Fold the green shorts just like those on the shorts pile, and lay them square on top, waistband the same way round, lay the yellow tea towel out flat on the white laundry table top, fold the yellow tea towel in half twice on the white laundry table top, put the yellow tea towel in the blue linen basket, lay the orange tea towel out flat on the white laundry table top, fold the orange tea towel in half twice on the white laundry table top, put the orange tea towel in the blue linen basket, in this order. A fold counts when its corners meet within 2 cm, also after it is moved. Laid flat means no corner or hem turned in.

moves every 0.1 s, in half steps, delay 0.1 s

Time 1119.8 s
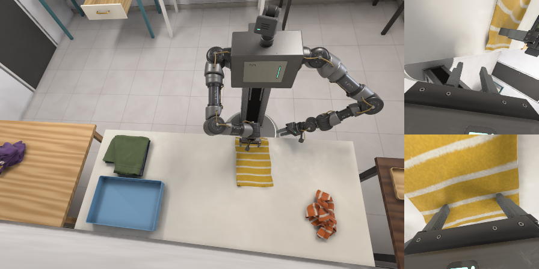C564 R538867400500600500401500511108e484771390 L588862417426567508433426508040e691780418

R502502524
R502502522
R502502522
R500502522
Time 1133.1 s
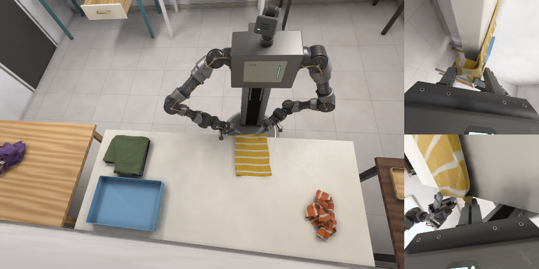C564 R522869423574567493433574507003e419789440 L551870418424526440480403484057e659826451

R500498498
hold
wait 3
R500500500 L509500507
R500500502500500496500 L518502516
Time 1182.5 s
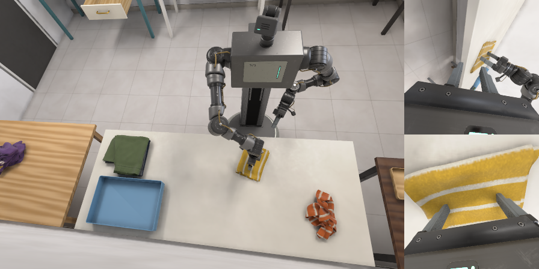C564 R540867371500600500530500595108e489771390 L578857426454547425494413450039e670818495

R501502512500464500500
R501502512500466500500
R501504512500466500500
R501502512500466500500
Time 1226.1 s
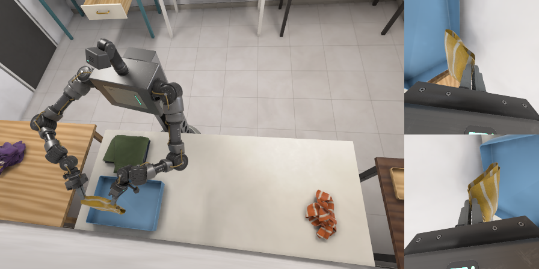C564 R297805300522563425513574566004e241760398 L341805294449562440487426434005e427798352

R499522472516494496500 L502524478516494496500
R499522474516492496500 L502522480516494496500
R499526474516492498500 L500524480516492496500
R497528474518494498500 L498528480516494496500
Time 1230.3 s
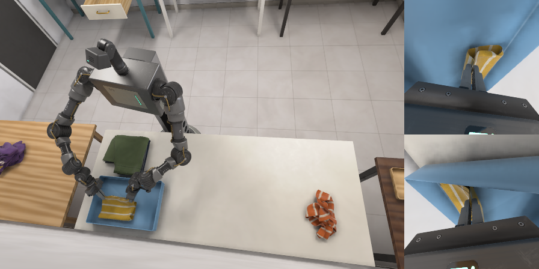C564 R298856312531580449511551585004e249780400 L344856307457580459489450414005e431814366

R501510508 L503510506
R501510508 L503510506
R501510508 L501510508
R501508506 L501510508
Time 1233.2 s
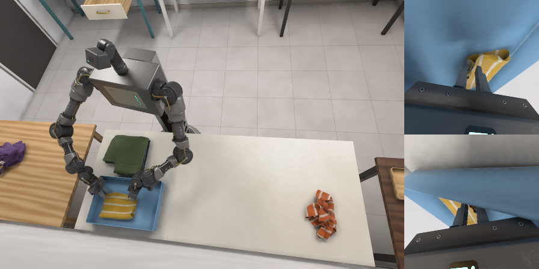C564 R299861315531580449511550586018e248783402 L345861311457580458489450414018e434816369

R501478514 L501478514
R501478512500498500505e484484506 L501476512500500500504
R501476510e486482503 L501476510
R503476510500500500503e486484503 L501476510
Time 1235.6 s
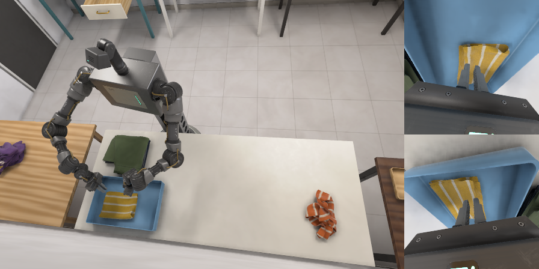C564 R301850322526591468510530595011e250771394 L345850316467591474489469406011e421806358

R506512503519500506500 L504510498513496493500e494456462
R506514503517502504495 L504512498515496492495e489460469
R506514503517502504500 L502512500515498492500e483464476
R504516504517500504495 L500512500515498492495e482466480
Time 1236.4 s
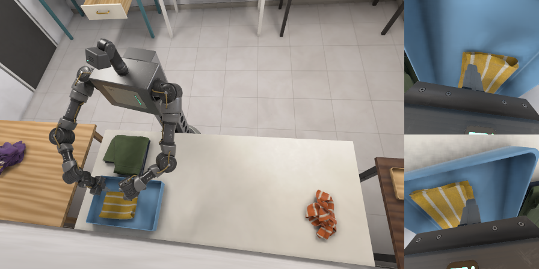C564 R304858324520598492510507599000e269770383 L346856315477597493490491401000e414791348

R506526501513502505500 L502522498510500497500
R504516502508500503500 L502514496508500497500
R502508502
R500502500
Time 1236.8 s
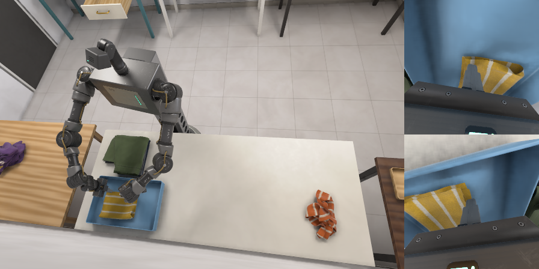C564 R305862324518598498510500600000e278770379 L346860314479598499490497401000e411788347

L500500502
hold
hold
R500502500 L500502500e504496498
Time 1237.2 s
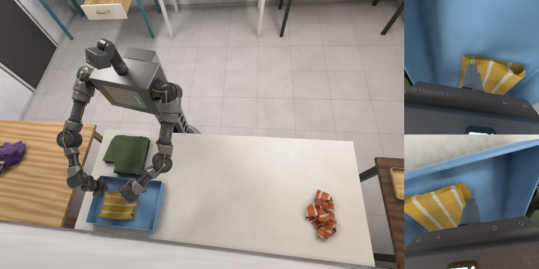C564 R305862324518598498510500600000e278770379 L346860314479598499490497401000e411789347

R500504502 L502504500e506494495
R500506504 L502506500e506496497
R498506504 L502510500e506498499
R500508504500500502500 L502512500e506500501
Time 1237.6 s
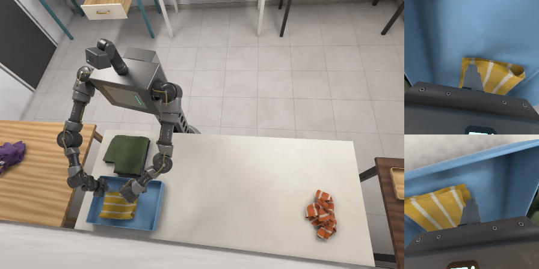C564 R304863324518598498510500600000e278771380 L346861314479598499490497401000e412788347

R500508502 L502512500498498500500e506504501
R502508502 L500512500
R500508500 L500512500500500500500
R498508500 L500508502
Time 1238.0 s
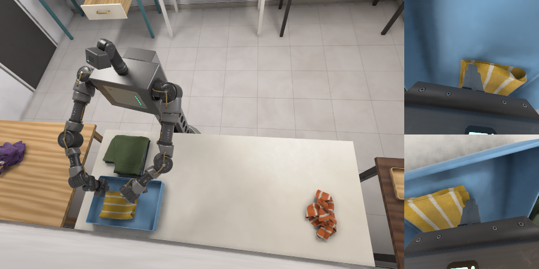C564 R305865324517599498510500600000e279772380 L347864314479598498490496401000e412788347

R498506500 L500506502
hold
hold
hold
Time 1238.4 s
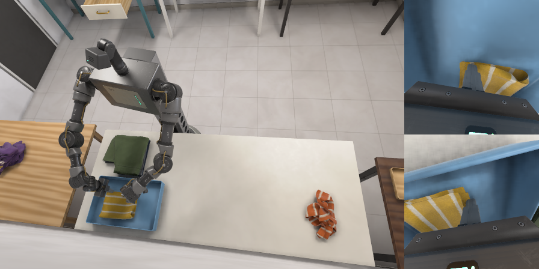C564 R305865324517599498510500600000e280772380 L347865315479598498490496401000e412789347

R500500500
R500502500
R500504500
R500504500
R500506500
hold
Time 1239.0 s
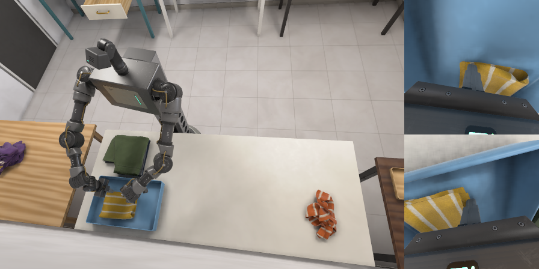C564 R304866324517599498510500600000e280773380 L347865315479598498490496401000e412789347

hold
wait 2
R500504502
hold
hold
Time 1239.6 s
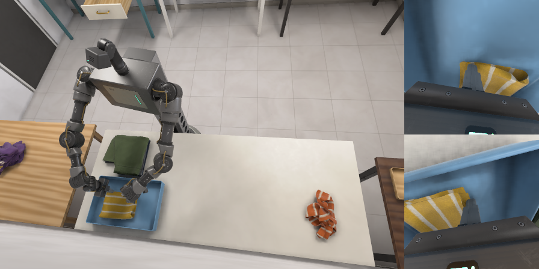C564 R304866324517599498510500600000e280773380 L347865315479598498490496401000e412789347

hold
hold
L500502498
hold
R500506500 L500502500
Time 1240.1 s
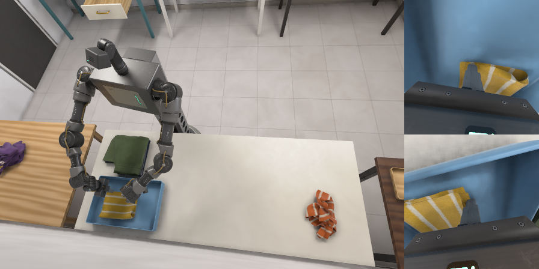C564 R304866324517599498510500600000e280773380 L347865314479598498490496401000e412789347

L500502500
L500504500
R500504500
L500504500
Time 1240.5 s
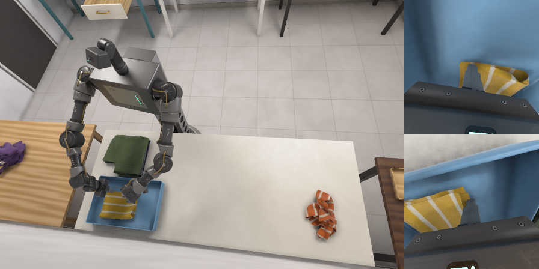C564 R304866324517599498510500600000e280773380 L347865314479598498490496401000e412789347

L502504500
R500506502 L506502501
L508502501
L508502499
L508502499
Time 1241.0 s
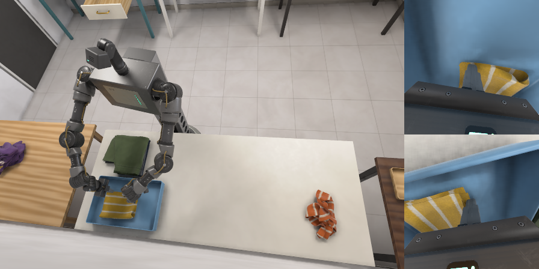C564 R304866324517599498510500600000e280773380 L348865315479598498490496401000e413789347

L508502501
L504502500
R500504500
hold
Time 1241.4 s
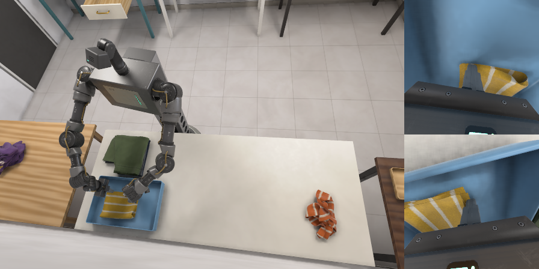C564 R304866324517599498510500600000e280773380 L349865315479598498490496401000e414790347

R500506500
L500502500
hold
L500496500
R500502500 L500490498
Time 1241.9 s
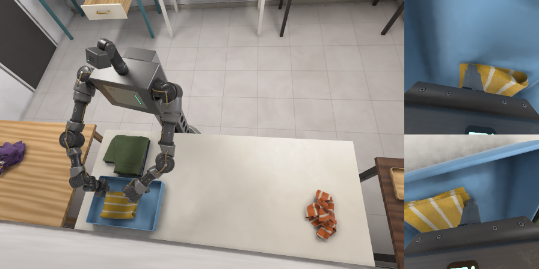C564 R304866324517599498510500600000e280773380 L349865315479598498490496401000e414790347

R500498500500500498500 L500482498
R500492500 L500476500
R500482502 L500472500e507480487
R500476502500500500510 L500472500500502502510e509478487
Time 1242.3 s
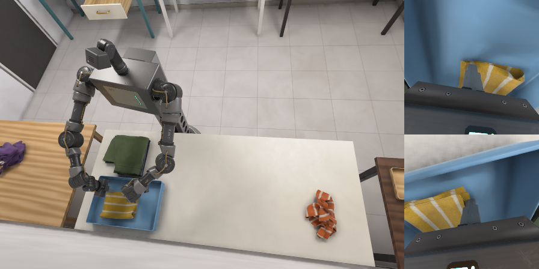C564 R304864324517598498510500599000e278772380 L349861315479598498490496401000e415787346

R502474502498500498508 L502474502498502502508e515484490
R502474502494500497511 L502476504494500503511e521490492
R500474504489500495500 L504476504492500503500e527494493
R503474508487500495510 L507476505492500503511e529494493
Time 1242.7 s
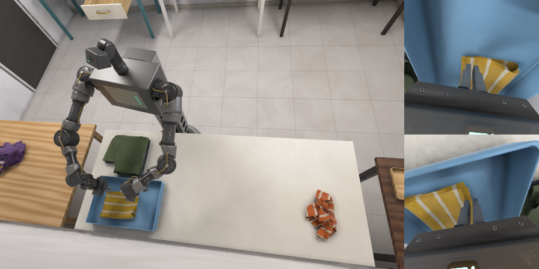C564 R305858325519598494510504599011e270770382 L350855315477597495490493401011e419785344

R505474512487500495500 L507476509492500505500e534496495
R507476511487500495503 L511478511492500505503e534494495
R505480510491500495500 L511484509494500503500e526492495
R503486506494500497500 L507488505496500502500e518492494
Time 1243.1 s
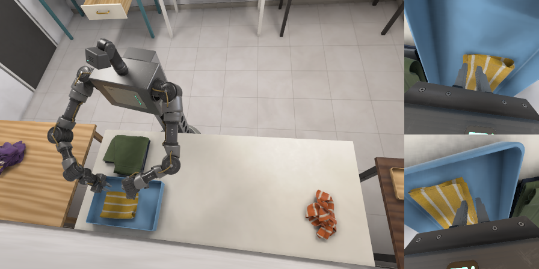C564 R306853327522596486511512599020e260770387 L351851317475596490490487401020e426784343

R502494504 L502496504e510496497
hold
L500500500
hold
R500496500500500500503 L500496500500500500503
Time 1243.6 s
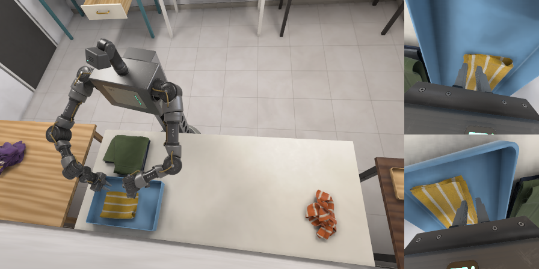C564 R306853327523596484511514598020e259770388 L352850317474596489490486401020e427783342

R502482500 L500480502e501482492
R506464499500500500506 L498460504500500500504e504460481
R510440499 L501436506e507436473
R512424499500498500505 L503420510500502500505e509414469
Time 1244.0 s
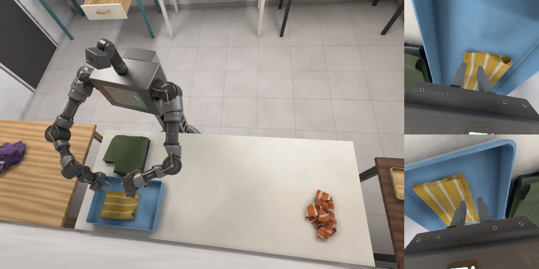C564 R307848327523596484511514598026e258767387 L352845318474596489490486401026e428776339

R508420499502494504500 L508416515500502502500e517410472
R502426502503490506500e504432481 L514422521500504504500e532420479
R493442507505486512500e506424481 L537438524501506508500e559432488
R481454512508482515503e510426483 L559450526501510510504e586436495
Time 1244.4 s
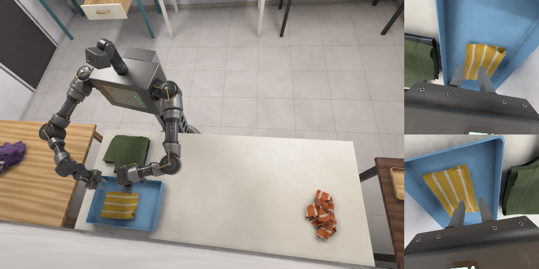C564 R308832327521597486505513599031e258753384 L354828321472595489488485402031e435759334

R478468518507480513500e507440489 L577464525503510510500e605448506
R472476519507482511500e499446494 L585472522503508510500e610464517
R468484519505486512500e498452500 L587480522501506508500e607486526
R466486519505488510500e494456503 L584486520501506508500e602494532
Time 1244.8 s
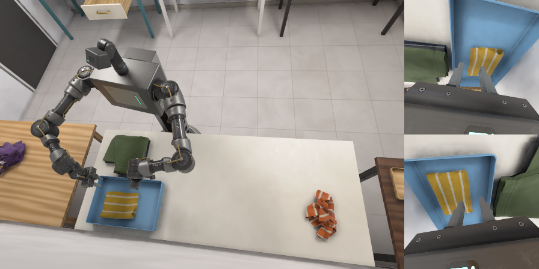C564 R303826331512599493491508599034e259742383 L370821326465593492484485402035e457751337

R466488521505488510500e492460505 L586490520501506506500
R464492522505488508503e491466507 L588490517501506506503
R464494522503490508500e489468509 L590492517503506506500
R464494522503490508504e489472509 L590494517503504506504
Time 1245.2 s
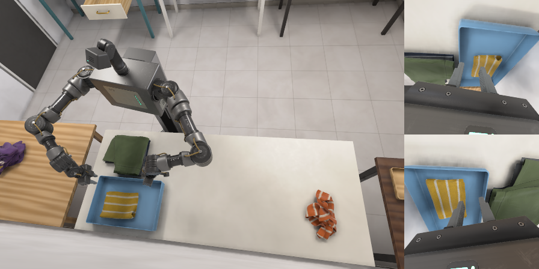C564 R295824335507600497482504598037e257734384 L388818330460591493481484403035e478750346

R464496522503490508500e489480509 L588496517501504506500
R462496520503490508500 L586496516501504506500
R468500517503492506500 L570500513
R477500512502496504500 L549498509500502502500
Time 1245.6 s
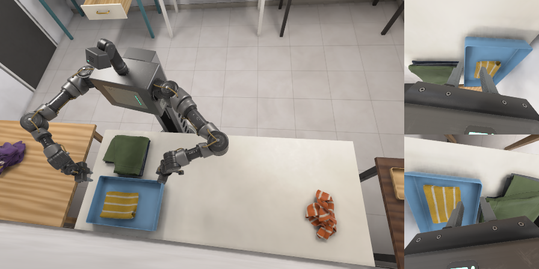C564 R288823340501600499475501597038e254731387 L407818333456590495479484404039e495749359

R488500505 L525500506
hold
R498500500
hold
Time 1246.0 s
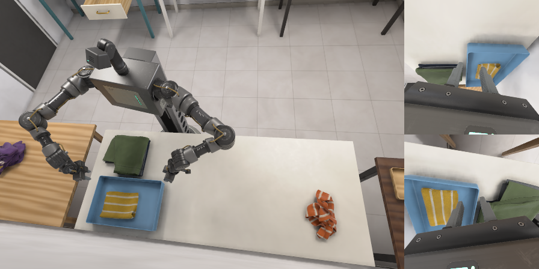C564 R285823341500600500474500597038e253731387 L411818334455589495478484404039e498749362

hold
B499500503
B498500508
B497500515
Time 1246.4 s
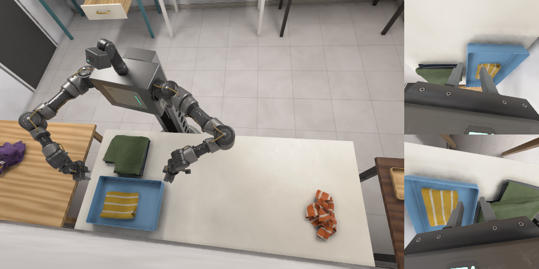C564 R286823340500600500474500596038e254731386 L412818335456589495478484404039e499749363

B496500522
R504498500500498500500 L504500502 B495500527
B494500532
B493500538
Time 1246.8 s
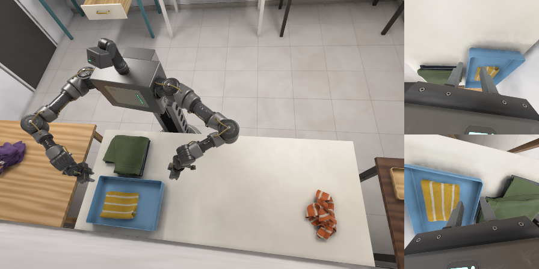C564 R295823336500600500466500594038e261731379 L422818339456589492485484402039e507749376

B491500544
B490500549
R502500502 L502498502 B489499555
B489499559
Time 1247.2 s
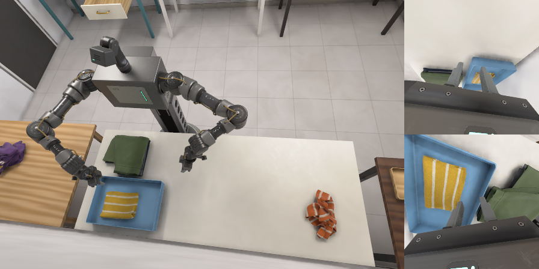C564 R314823331500600500454500589038e276731368 L439818351457589486499484401039e519749401

B488499562
B487499565
R500498500 B486499570
B486499573
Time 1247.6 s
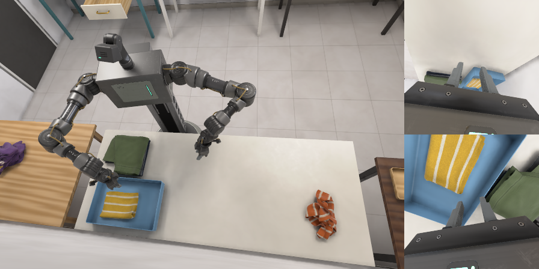C564 R343823327500600500437500578038e298731356 L461818371461589478518484403039e530749437

B485499577
L502500502 B484499580
R500500500 L500500502 B484499582
B484499582
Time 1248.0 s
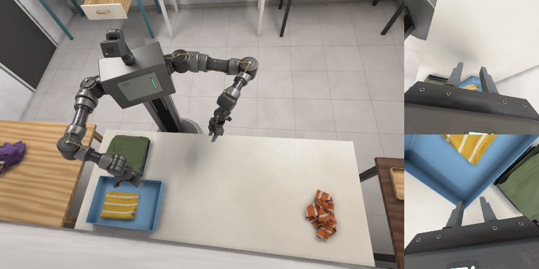C564 R377823331500600500421500561038e327731348 L482818402467589470540484410039e533749482

B483499583
B483498586
B483498586
B483498584
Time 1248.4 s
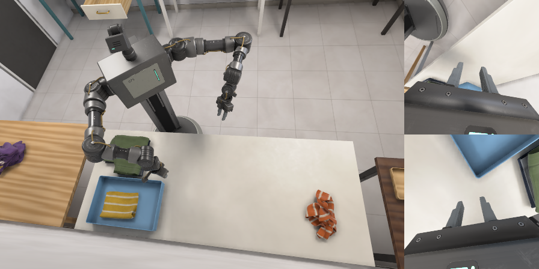C564 R412823343500600500408500539038e359731347 L495818439476589462562484423039e524749530

B483498583
B484498581
B485498580
B485498580
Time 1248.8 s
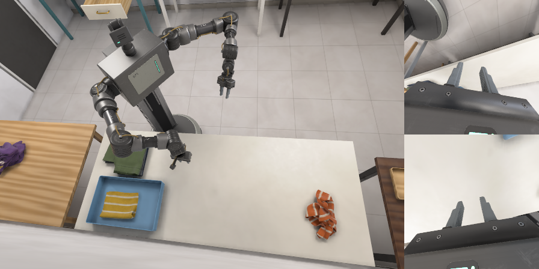C564 R442823365500600500401500514038e390731355 L498818478486589457579484441039e504749573

B485498578
B485498575
B485498572
B486499567
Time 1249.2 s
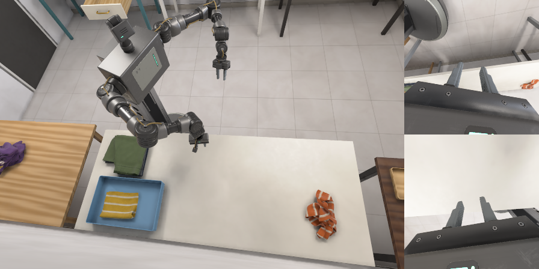C564 R465823390500600500400500490038e416731368 L493818514497589455591484462039e476749607

B488499564
B489499561
R500502498 B489499557
B490499552
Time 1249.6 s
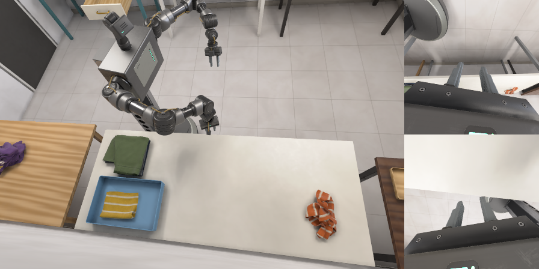C564 R478823415500600500404500471038e434731383 L481818541505589456597484480039e448749629

B491499546
B492499541
R500500496 L502500496 B493499536
L502500496 B495499531
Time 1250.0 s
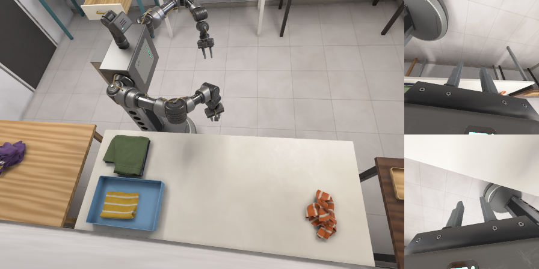C564 R484823434500600500409500459038e444731395 L470818559512589457598484493039e427749641

B496499525
R500500498 B497499520
B497499514
L500498498 B499499507
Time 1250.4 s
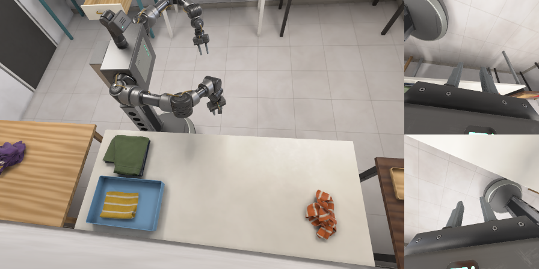C564 R487823443500600500412500452038e449731401 L465818567514589458599484500039e417749645

hold
L502500496 B505499501
R502502498 B510499501
B516499503
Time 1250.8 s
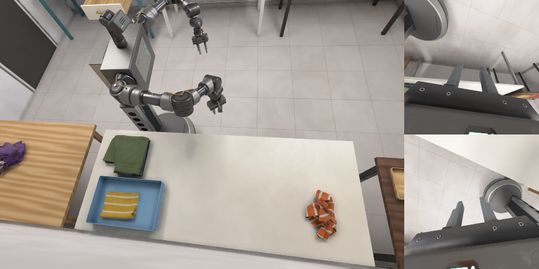C564 R487822443500600500412500452038e450731401 L465817567515589458599484500039e420749645

B521499505
B526499507
B531500508
B536500510
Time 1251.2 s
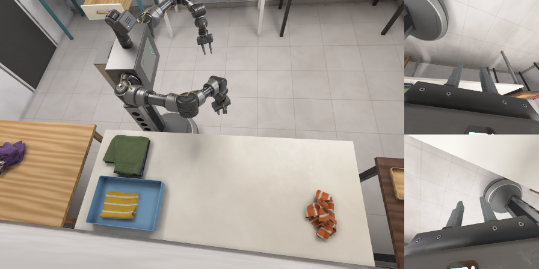C564 R497823441500600500412500453038e461731399 L476817565514589457599484499039e432749643

B540500509
B545501508
B549501509
B553501507
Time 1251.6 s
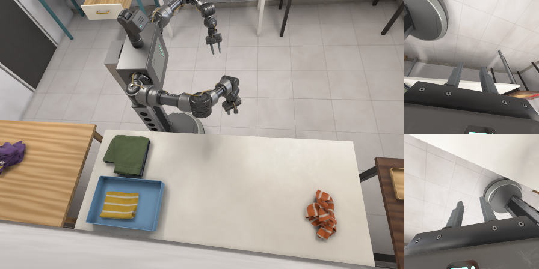C564 R515822440500600500412500452038e481731398 L494817565515589458599484500039e450749642

B556501505
B559502505
B562502505
B567502503
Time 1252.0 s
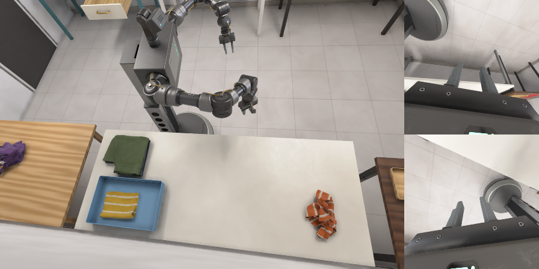C564 R541823440500600500412500452038e507731397 L518817564515589458599484501039e475749641

B568501501
B570501500
B572501499
B573501499
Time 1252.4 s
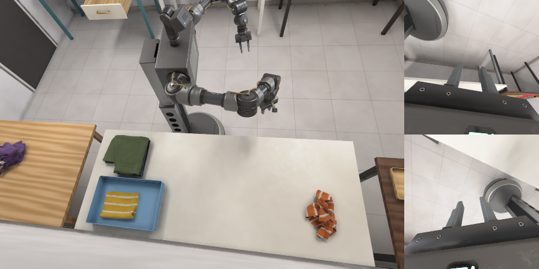C564 R571823438500600500413500451038e538731396 L548818562515589458599484501039e505749640

B574501499
B574501499
B575501498
B575501498
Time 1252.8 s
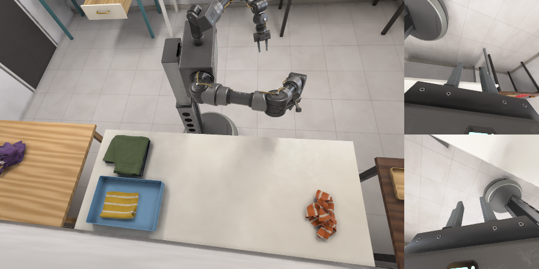C564 R604823437500600500413500451038e571731394 L580818561515589458599484502039e537749638

B572501498
B572500498
B571500498
B570500499
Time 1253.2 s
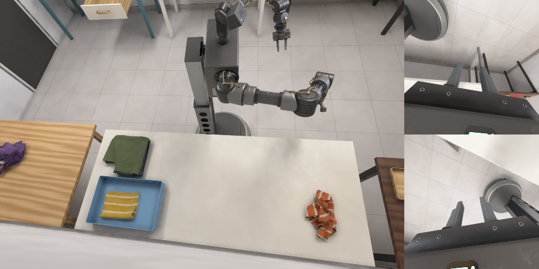C564 R636823435500600500413500451038e602731392 L612818559515589458599484501039e569749636

B567501500
B564500500
B562500499
B558500499
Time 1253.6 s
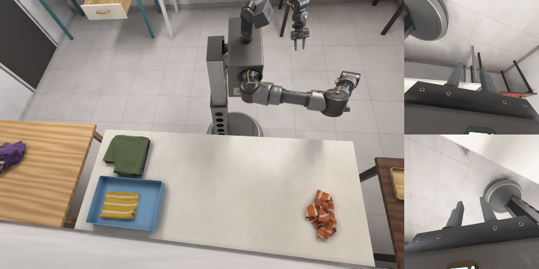C564 R665823433500600500413500451038e630731390 L642818557515589458599484501039e597749634

B555500500
B551500500
B546500500
B543500500
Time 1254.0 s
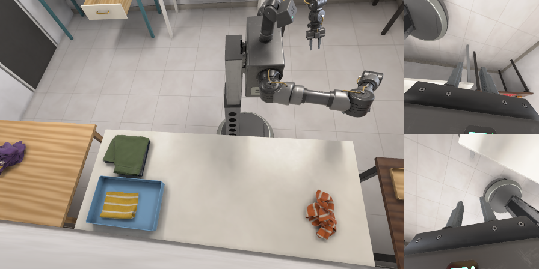C564 R688823432500600500413500451038e653731389 L665818556515589458599484501039e620749633

B538500500
B534500500
B528500500
B523500500
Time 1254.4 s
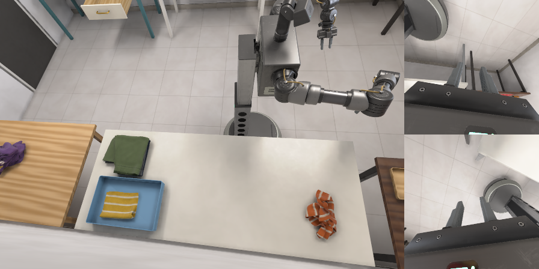C564 R704823431500600500413500451038e668731388 L681818555515589458599484501039e635749632

B518500500
B513500501
B507500501
B503500500
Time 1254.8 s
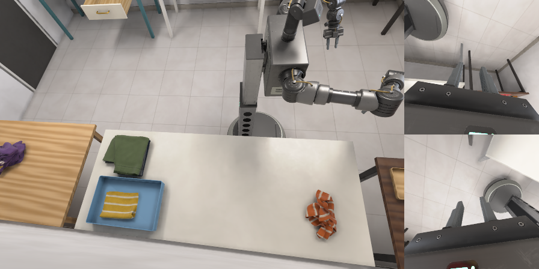C564 R711823430500600500413500451038e674731388 L688818554515589458599484501039e641749632

B502500494
B504500485
B508500474
R502502496 B511500463
